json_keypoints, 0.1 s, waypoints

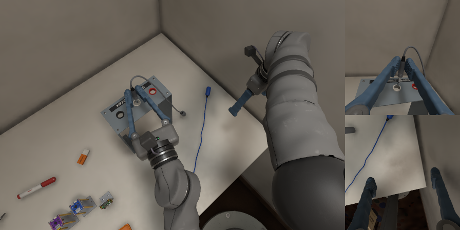R 449 -512 182, 0 0 -100, -47 -88 0, 124. L 737 -290 346, 80 -60 1, -60 -80 1, 11. Camera 536 -119 785, 18 -34 -92, -89 -46 0
{"right": {"points": [448.8, -511.5, 302.1, 482.9, -448.3, 182.0, 414.7, -575.1, 182.2]}, "left": {"points": [641.3, -217.5, 345.2, 727.8, -302.1, 346.0, 746.3, -277.7, 345.7]}}

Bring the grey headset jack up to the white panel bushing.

{"right": {"points": [448.8, -511.4, 302.1, 482.9, -448.0, 182.1, 414.8, -574.9, 182.1]}, "left": {"points": [650.9, -221.7, 343.9, 740.6, -302.1, 343.8, 752.8, -285.9, 343.7]}}
